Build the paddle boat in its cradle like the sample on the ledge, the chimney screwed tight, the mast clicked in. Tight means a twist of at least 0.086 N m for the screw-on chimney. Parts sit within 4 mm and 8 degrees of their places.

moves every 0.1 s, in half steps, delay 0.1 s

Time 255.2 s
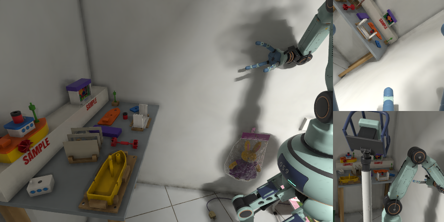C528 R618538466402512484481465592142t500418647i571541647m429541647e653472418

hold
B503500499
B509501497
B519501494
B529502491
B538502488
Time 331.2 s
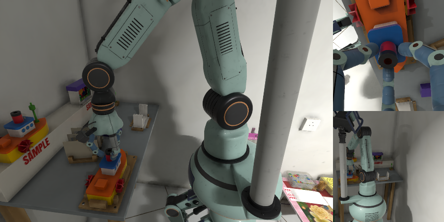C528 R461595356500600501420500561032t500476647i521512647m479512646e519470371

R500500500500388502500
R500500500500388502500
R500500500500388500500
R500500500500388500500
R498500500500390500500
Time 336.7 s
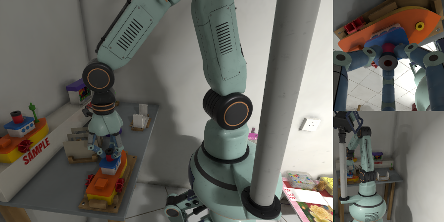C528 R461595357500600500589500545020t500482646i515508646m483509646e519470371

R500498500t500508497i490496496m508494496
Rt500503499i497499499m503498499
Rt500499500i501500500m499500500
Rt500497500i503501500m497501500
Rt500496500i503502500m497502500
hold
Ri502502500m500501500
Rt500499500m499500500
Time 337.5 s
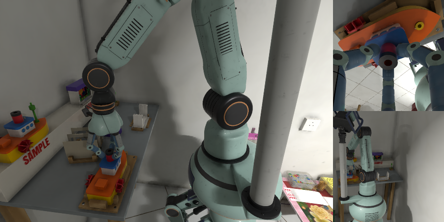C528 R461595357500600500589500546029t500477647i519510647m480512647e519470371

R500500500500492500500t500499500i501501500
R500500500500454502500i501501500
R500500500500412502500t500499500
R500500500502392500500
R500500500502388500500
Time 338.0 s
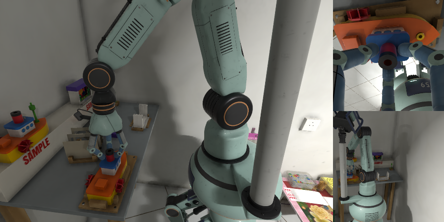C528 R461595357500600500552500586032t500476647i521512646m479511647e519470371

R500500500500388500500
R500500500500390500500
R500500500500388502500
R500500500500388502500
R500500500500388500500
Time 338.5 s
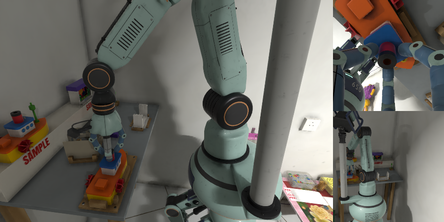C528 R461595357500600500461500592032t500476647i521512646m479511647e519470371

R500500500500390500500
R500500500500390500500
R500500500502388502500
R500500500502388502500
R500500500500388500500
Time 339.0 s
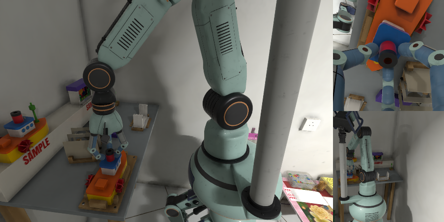C528 R461595357499600500400499502032t500476647i521512646m479511647e520470371

R500500500500388500500
R500500500502390500500
R500500500502388500500
R500500500500394500500t500506500i495497500m505498500
R500500500500434500500t500512500i490494500m511495500
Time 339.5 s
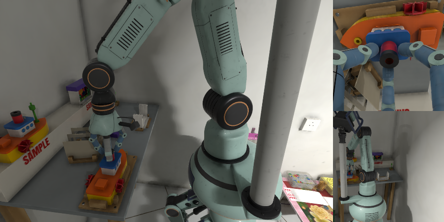C528 R461595357500600500447500415030t500477647i520512647m480511647e519470371

Rt500512500i490494500m511494500
Rt500500499i498498498m501499499
Rt500503496i493495494m505497495
Rt500508494i488492491m511494492
R500500500500506500500t500510495i487492493m512494493
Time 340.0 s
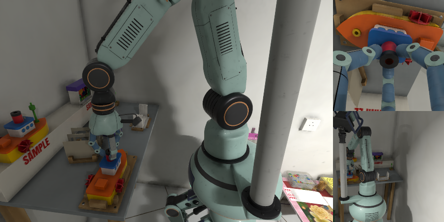C528 R461595357500600500456500410021t500481646i516510646m484508646e519470371

R500500500500536500500t500507496i490493495m509496495
R500500500500570500500t500505497i493495496m506497497
R500500500500586500500t500506498i491495496m506496497
R500498500500588500500t500507497i489495495m507495496
R500498500498590500500t500509496i488494494m509494495
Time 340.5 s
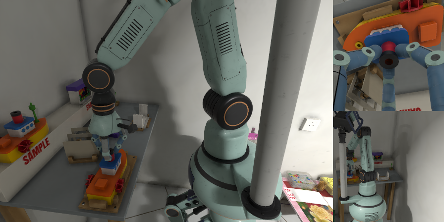C528 R461595357500600501413501451021t500481646i517509646m485509646e519470371

R500500500498588500500i487494494
R500500500500588500500
R500500500500586500500
R500500500500576500500i488493494
R500500500500566500500
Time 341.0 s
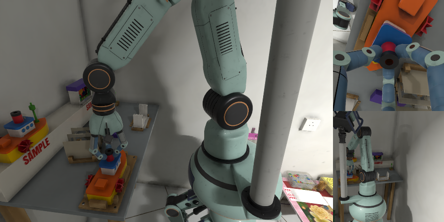C528 R461595357500600501404500528021t500482645i517509646m485509645e519470371

R500498500498560500500
R500498500498558500500
R500500500500560500500
R500500500500558498500
R500500500500558500500
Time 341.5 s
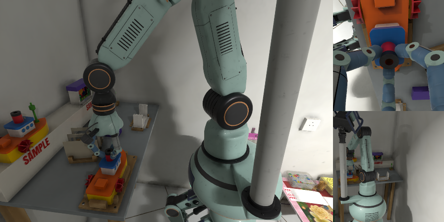C528 R461595356500600500434500575021t500482645i517509646m485509645e519470371

R498500500500558500500
R500500500500558500500i486495493m508493495
R500500500500558500500
R500500500498558500500
R500500500498558500500i486496494m507492496
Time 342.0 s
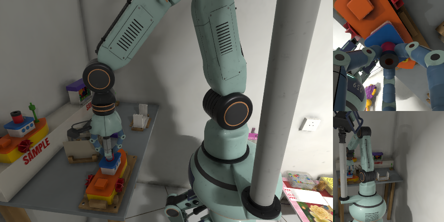C528 R461595356500600500483500599020t500482645i517508646m486510645e519470371

R500500502500560500500
R500500502500558500500i485498494m506490496
R500500500500558500500
R500500500500500500500
Ri485500494m505489495
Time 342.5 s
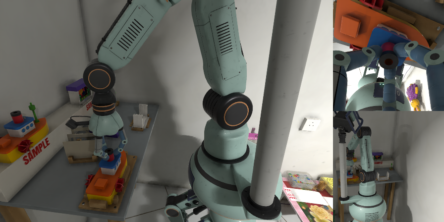C528 R461596356500600500527500596020t500482645i518506645m486511645e519470371

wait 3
Ri489497495m508491495
Rt500504498i494499498m503495498
Rt500499500i500501500m499500500
Rt500498500i502502500m498501500
Rt500497500i503502500m497502500
Rm498501500
hold
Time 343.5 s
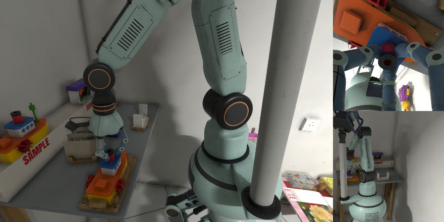C528 R461595356500600500516500599027t500479646i519509646m482511646e519470371

Rt500498500i502502500m498501500
Rt500498501i502502501m498501501
Rt500498501i502502501m498501501
hold
Rt500499500m499500500
Ri500501500
hold
R500494500
R500484500
R500470502
R500454504500498500500
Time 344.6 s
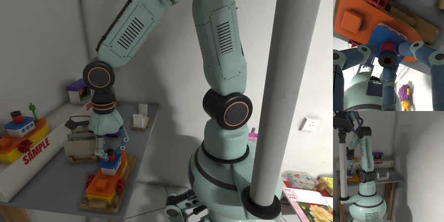C528 R461594356500600500516500599034t500475646i521512646m479512646e521470372

R498448512504488501500
R493452525510476501500t500501500
R487466544518464500500t500503499i496498499m503498499
R483486561524450499500t500506498i492495497m508495497
R481500571528440497500t500500501i500500501m500500501
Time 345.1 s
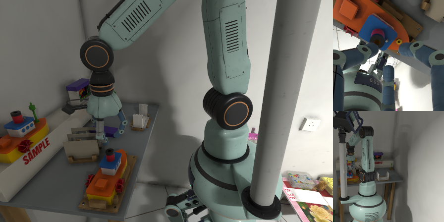C528 R459582364498600509494491599030t500477646i520511646m480511646e528468374

R479506577532434494500t500498501i503502501
R478508581535432490500
R478510579534434486500m498501500
R478510579534434484500
R478510579536436479500
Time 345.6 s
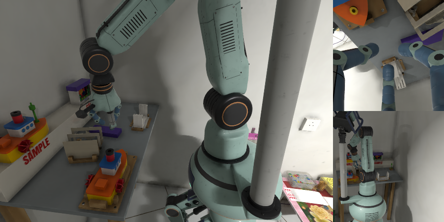C528 R454583386495594534437470572032t500476647i521512646m479512647e522469374

R480512581537438475500
R478512581539438473500
R478510581538440469500
R478510581538442465500
R478512583538448463500
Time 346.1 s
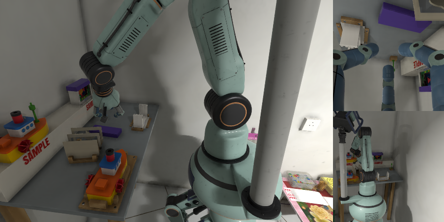C528 R448585409491580559403479515032t500476647i521512646m479512646e513473374

R478512583536452463500
R475512592528456464500
R474512600520462465500
R471512610514468466500
R470512613506474469500
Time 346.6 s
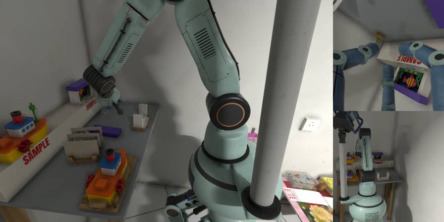C528 R442588434489568573405514473032t500476647i521512646m479512646e502479381

R468512617501478472500
R469512621499478474500
R469512621499476474500
R469512621499476474500
R468512619497476474500
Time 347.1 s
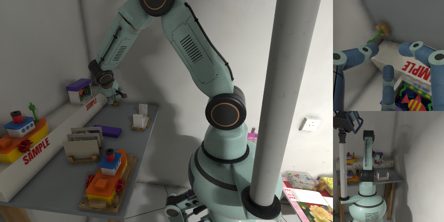C528 R435591463492570571418536456032t500476647i521512646m479512646e496486392

R470514615497478476500
R474516600498480480500
R480516579498484484500
R484516552501488490500
R491514527501494496500
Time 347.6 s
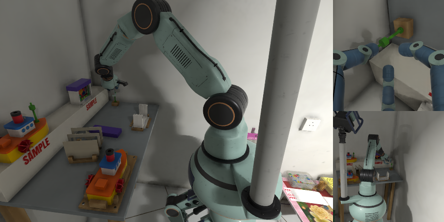C528 R429594491495574567437550440032t500476647i521512646m479512646e489498407

R496508513500498498500
hold
hold
hold
R500504502
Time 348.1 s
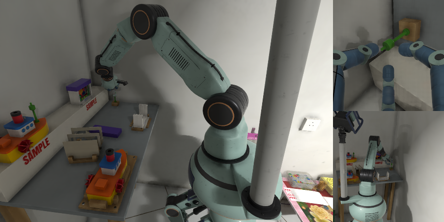C528 R427596495496575567440551439032t500476647i521512646m479512646e487501410

R499510508
R498516514
R496522519
R497524521502498500500
R498522520
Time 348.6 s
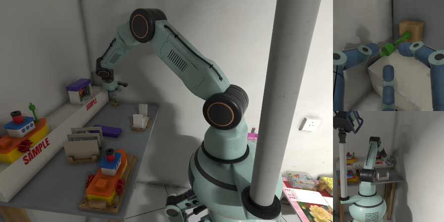C528 R427600498496575567440551439032t500476647i521512646m479512646e486504412

R500518516
R499512510
hold
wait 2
Rt500505500i496497500m504498500
hold
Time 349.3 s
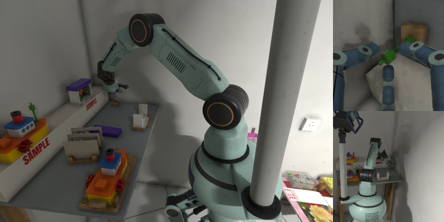C528 R427604501495574567440552439032t500476647i521512646m479512646e485507414

Rt500505500i496497500m504498500
Rt500505500i496498500m504498500
Rt500505500i496498500m504498500
Rt500505500i496498500m504497500
Rt500501500i499500500m501499500
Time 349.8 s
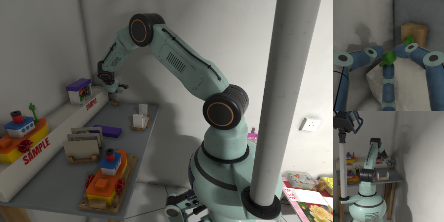C528 R427604501495574567440552439018t500484647i515509647m484509647e485507414

Rt500506496i492495495m509495495
Rt500513493i484491490m517491490
Rt500517491i479488486m522488486
Rm521488487
Rt500515492i480489488
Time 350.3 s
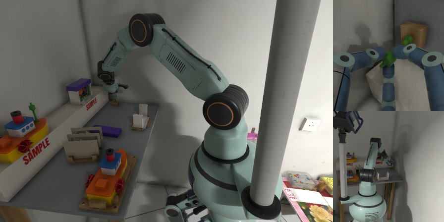C528 R427604501495574567440552439014t500487646i513507646m486508646e485507414

hold
hold
R500496500
R500490500
R500478500
R502468500498502502500
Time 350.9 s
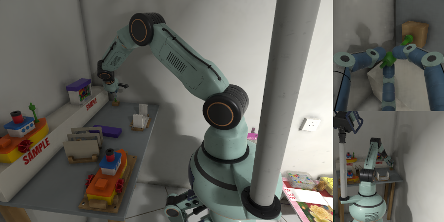C528 R427601501495574567440552439014t500487646i513507646m486508646e485506414

R503460492497506506500
R505458479493512511500
R511460462484522520500
R517470445477534529500
R522482431472546536500
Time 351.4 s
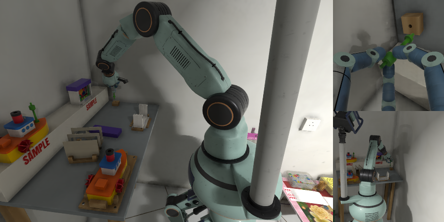C528 R429591494494579560423535446014t500487646i513507646m486508646e491496409

R524492418468554538500t500514492i480490488
R525496412464560537500
R527496412464560535500
R528496414464562533500
R528496414463564529500
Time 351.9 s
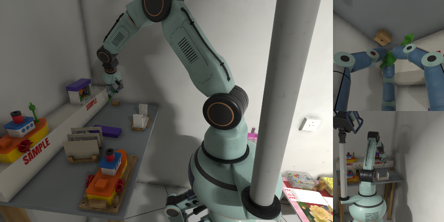C528 R435590472491591542401497486014t500487645i513507646m486508646e498488402

R526498414463566525500
R525498412461568523500
R526496414460568519500
R528496414462568515500
R528498414461568509500i479491488m521487486
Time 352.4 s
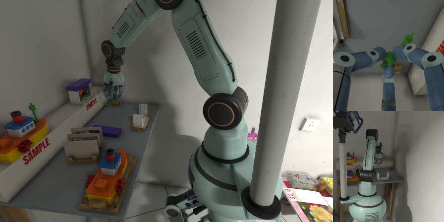C528 R442589446488598514419482556014t500487645i513507646m486508646e507478394

R527498412461570507500
R526498414460570503500
R528496414460568499500
R526498414459568495500
R526498414459568493500
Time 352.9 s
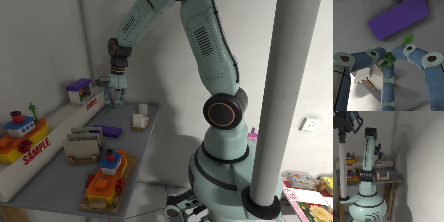C528 R449588422486598488472507596013t500487645i513508646m486508646e514474389

R528498414460568489500
R527498412460568485500
R527498412457566481500
R528498414457564477500
R528498414459562475500
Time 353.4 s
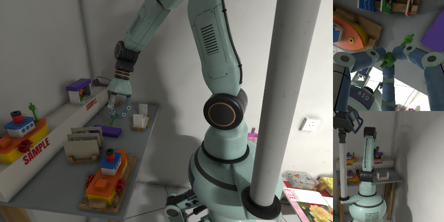C528 R455588400483592465529538588013t500487645i513508646m486508646e518472386

R528500414458560471500
R526502418460558469500
R523504425464552468500
R519510439471540473500
R515514456477528481500
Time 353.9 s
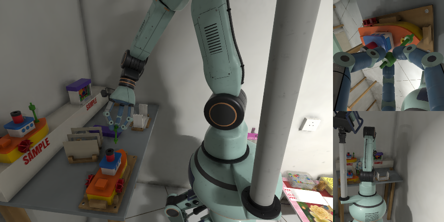C528 R461588377482581444577547543013t500487645i513508646m486508646e521470383

R509514475487516490500
R503512492494506497500
R502508498
hold
hold
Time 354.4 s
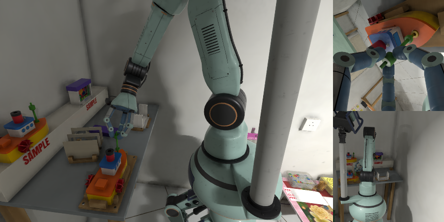C528 R463590372481577439584545531013t500487645i513508646m486508646e518471384

hold
R500502500500500498500
R500504498
R501508496500500496500
R501510496500500496500
R500510498
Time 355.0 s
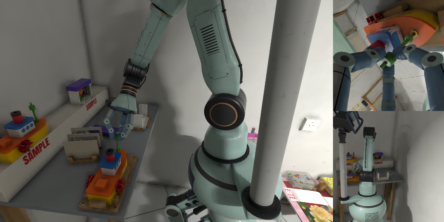C528 R463592372483577439585543530013t500487645i513508646m486508646e517472385

R500510498t500513493i480491488m522488485
R502512498
R500512500
R500512500
R500510500
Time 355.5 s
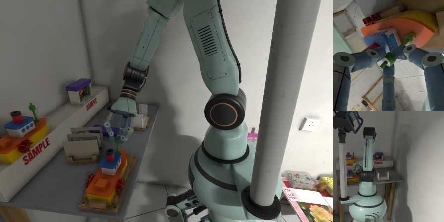C528 R463595371483577439585543530013t500487645i513508646m486508646e514473386

R500510500
R500508500
R500500500
hold
hold
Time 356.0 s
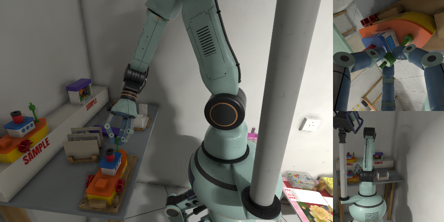C528 R463596372483577439585543530013t500487645i513507645m486508646e513474386

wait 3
R500504500
R500508500t499518490i475489485m527486481
R500510500t499519489i475488483m529486479
R500512500
R500514500i476490484
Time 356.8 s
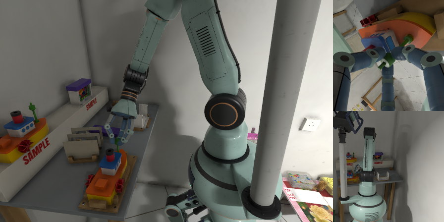C528 R463596372483577439585543530012t500487645i511506645m485507645e513474386

R500514500
R500514498t499520488i477491486
R500514498
Rt500521487i477488484m528488482
hold
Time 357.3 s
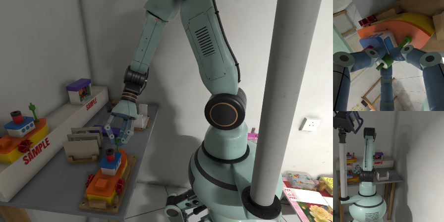C528 R463597372483577439585543530011t500486646i510504643m485505645e512475387

R498512498
hold
R498510498
R498504498
R498498498t500517491i483492489m522491487
R500498498t500506498i494497497m508496497
R500498498t500499500i500500499m499500500
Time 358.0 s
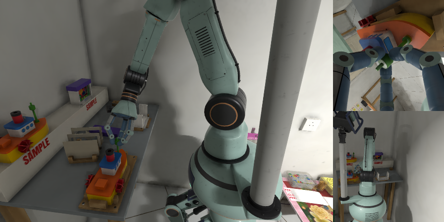C528 R463597372483577439585543531012t500485646i510504643m484505645e512474387

Rt500497500i502501500m498501500
Rt500495499i503502499m496502499
Rt500493499i507505501m495505500
Rt500494500i508506502m496506501
Rt500497501i506505503m499504502
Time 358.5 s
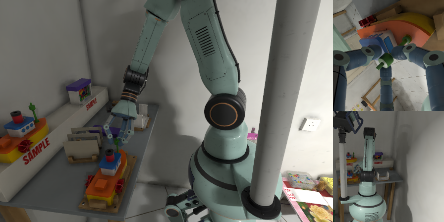C528 R463597371483577439585543531023t500479646i514506643m480507645e512474387

Rm501502501
R500496504
R501488510
R504476518
R507466523
